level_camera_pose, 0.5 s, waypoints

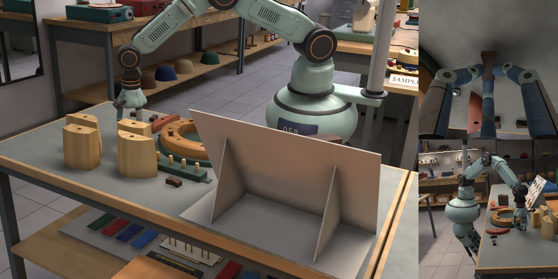R -243 558 1369, 1 100 0, -63 1 78, 13, tips 0 -14 146, 12 8 146, -12 7 145. Base. Camera 591, 1 39 92, 100 -2 0
R439639592501600500437501578013t500500500i500500500m500500500 B500500500

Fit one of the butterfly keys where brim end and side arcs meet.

R457626584501600500418501557000t500514493i482489488m517490489
